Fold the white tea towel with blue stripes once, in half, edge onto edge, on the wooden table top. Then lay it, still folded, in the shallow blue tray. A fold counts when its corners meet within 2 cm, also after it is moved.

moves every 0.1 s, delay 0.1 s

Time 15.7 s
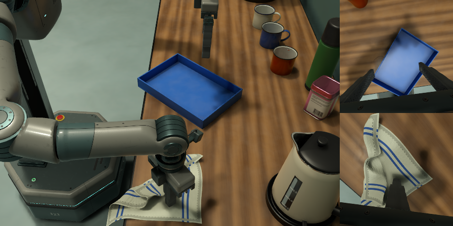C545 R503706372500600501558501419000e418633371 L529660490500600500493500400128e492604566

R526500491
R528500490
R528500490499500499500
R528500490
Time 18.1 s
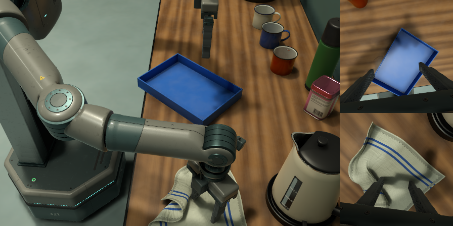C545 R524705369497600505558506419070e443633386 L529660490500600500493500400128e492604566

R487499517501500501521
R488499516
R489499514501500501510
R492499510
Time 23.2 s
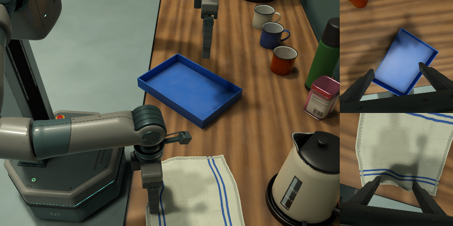C545 R490704377500600500513500401092e405630367 L529660490500600500493500400128e492604566

R499504504
R498501507500500499513
R498501509
R498501510500500500511
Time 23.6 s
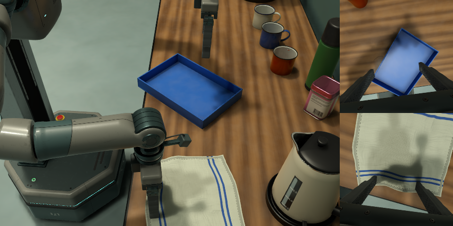C545 R490706378500600500512500401112e405630367 L529660490500600500493500400128e492604566

R498501511
R498501510500500500504
R498501508
R498500505
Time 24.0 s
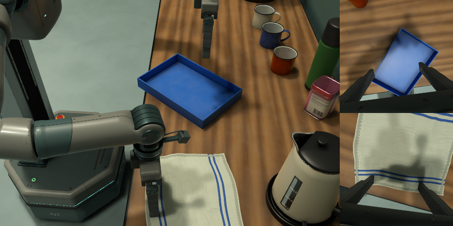C545 R489706381500600500511500401127e405631367 L529660490500600500493500400128e492604566

R499494503
R500485502
R504469500
R510456499
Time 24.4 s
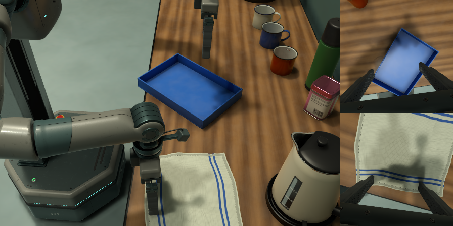C545 R489705382500600500511500401127e405630367 L530660490500600500493500400128e492604566

R519451498
R528453496
R533461495e537495511
R535469495
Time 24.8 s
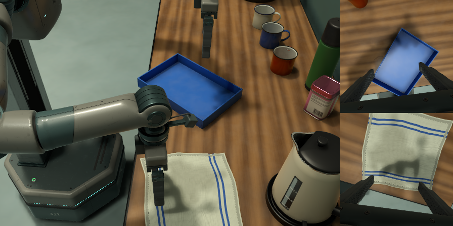C545 R494691381501600500512500401127e410628368 L529660490500600500493500400128e492604566

R534476495
R530482495
R521488497
hold
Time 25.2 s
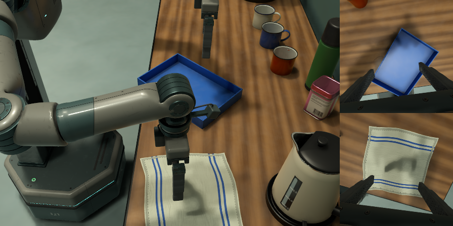C545 R504683379500600501512501401127e421627372 L530660490500600500493500400128e492604566

hold
hold
hold
hold
R501508513500500500460
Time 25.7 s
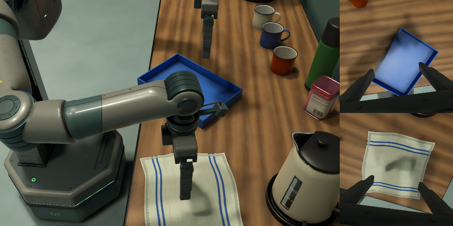C545 R508681378500600500512500401127e424627373 L529660490500600500493500400128e492604566

R503518525499501500460
R504526535499502500460
R504529538499502500487
R504529539499502500500
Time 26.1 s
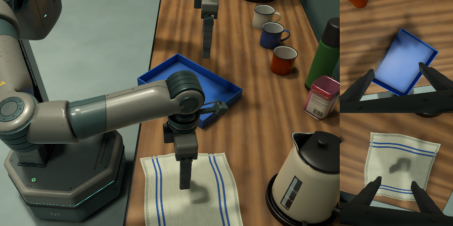C545 R509686384500600500511500401085e425629374 L529660490500600500493500400128e492604566

R504530540500502500500
R504530540500502500500
R503529539500502500500
R503525534
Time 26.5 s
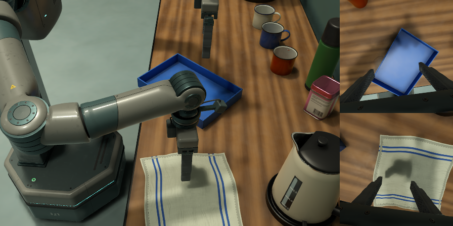C545 R511696396500600499508499400081e428634376 L529660490500600500493500400128e492604566

R502519527499501500500
R501511517
R500505509
hold
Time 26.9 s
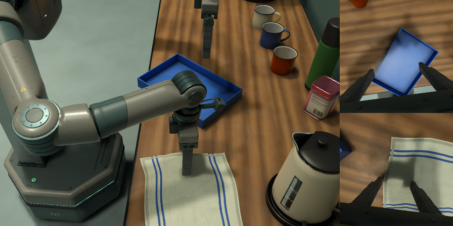C545 R512703405500600498507498400081e431638379 L530660490500600500493500400128e492604566

hold
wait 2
R499499501
R499501501
R499502501
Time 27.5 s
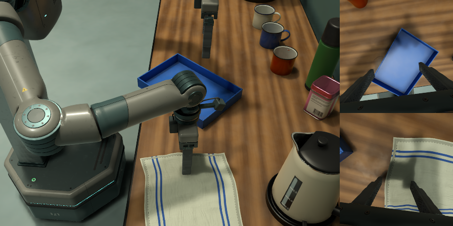C545 R512704406500600498507498400081e432638379 L529660490500600500493500400128e492604566

R499503501
R499503501
R499503501
R499503501
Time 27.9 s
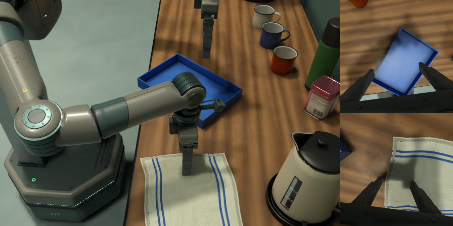C545 R512705406500600498507498400081e431639379 L529660490500600500493500400128e492604566

R499503501
R499503501
R499499501
hold
